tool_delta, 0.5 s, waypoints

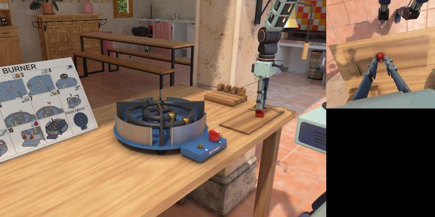R 416 392 1148, 1 100 0, -61 1 -79, 26. Base. Camera 462, 0 34 94, 100 0 0

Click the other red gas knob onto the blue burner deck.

R500500520500499501500 B500500500
